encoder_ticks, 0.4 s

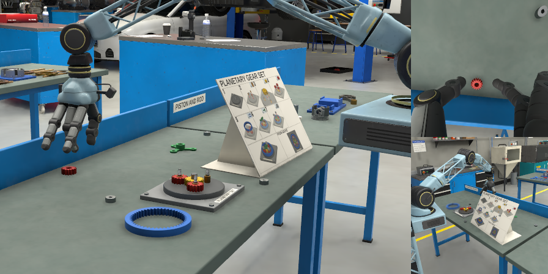R joints -21 60 13 59 -13 63 -70, 838 395 961, -2 -1 -100, -24 97 -1, 58, tips 0 -42 176, 30 122 160, 0 40 178, -30 125 157. Torso joints 567. Camera -345 1546 1351, 55 -81 -22, -82 -57 3
1810,2734,2193,2719,1906,2767,1248,58,0,-42,176,30,122,160,0,40,178,-30,125,157,567

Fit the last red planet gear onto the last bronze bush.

1814,2827,2209,2572,1882,2804,1138,59,0,-42,176,30,126,156,0,39,178,-30,125,156,567
